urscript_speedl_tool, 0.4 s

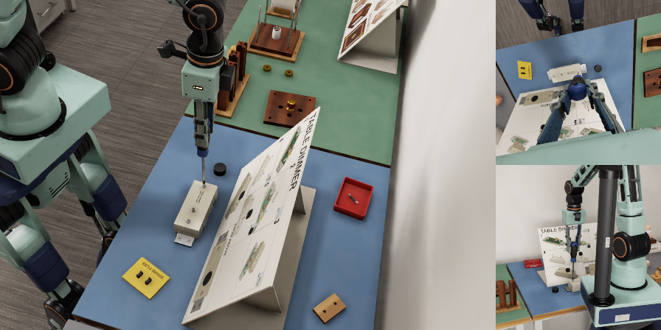R -39 676 671, 0 100 0, 20 0 98, 31. Base. Camera 1750, 6 76 65, 100 -7 0

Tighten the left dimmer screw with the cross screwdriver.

speedl(in_tool([-0.002, -0.001, 0.007, 0.00, 0.00, 0.02]), a=5)
rq_move(255)
set_base([0.000, 0.000, 0.000])
